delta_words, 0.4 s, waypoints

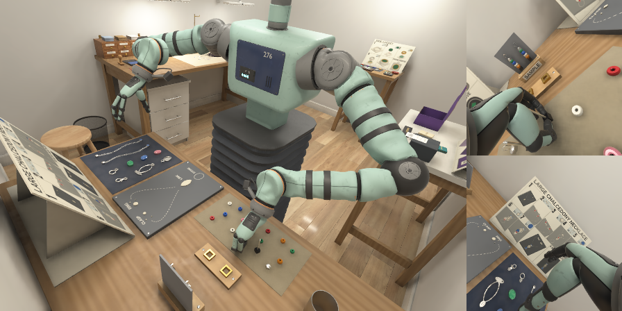R -283 364 702, 0 100 0, -69 0 -72, 81, tips 13 -10 103, 18 89 104, 3 90 105. L 83 580 395, 0 100 0, 57 0 82, 3, tips 14 -26 90, 15 -48 91, 6 -37 61. Base. Camera 582, 6 57 82, 99 -10 0

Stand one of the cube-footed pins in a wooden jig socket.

R right 0t500500500 L left 3 up 50 near 5 tipaway 0 close 3t501497499i501503499m500500496
